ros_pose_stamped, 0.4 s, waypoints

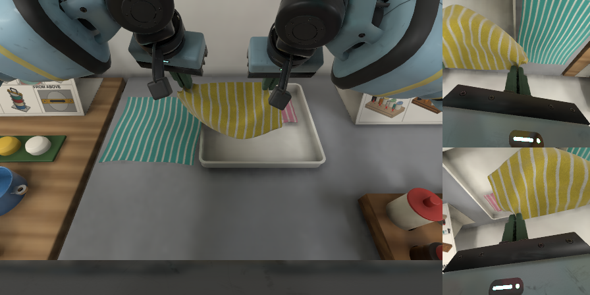R 550 -100 208, 47 0 -88, -1 100 0, 3. L 550 75 214, 41 -8 -91, 21 98 1, 2. Base. Head 0 55. Camera 191 0 486, 57 0 -82, 0 -100 0
right_pose: {position: {x: 0.5498, y: -0.1002, z: 0.2084}, orientation: {x: -0.005, y: 0.970, z: 0.001, w: 0.243}}
right_gripper: {position: 0.0030}
left_pose: {position: {x: 0.5498, y: 0.0752, z: 0.2140}, orientation: {x: 0.107, y: 0.971, z: -0.019, w: 0.211}}
left_gripper: {position: 0.0023}
base: {forward: 0.0000, left: 0.0000, turn_left: 0.000}
head: {pan: 0.000, tilt: 0.960}

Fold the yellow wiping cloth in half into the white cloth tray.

right_pose: {position: {x: 0.5493, y: -0.0768, z: 0.2001}, orientation: {x: -0.003, y: 0.968, z: 0.002, w: 0.252}}
right_gripper: {position: 0.0033}
left_pose: {position: {x: 0.5479, y: 0.0997, z: 0.2061}, orientation: {x: 0.008, y: 0.970, z: 0.001, w: 0.244}}
left_gripper: {position: 0.0031}
base: {forward: -0.0001, left: 0.0004, turn_left: 0.000}
head: {pan: 0.011, tilt: 0.957}
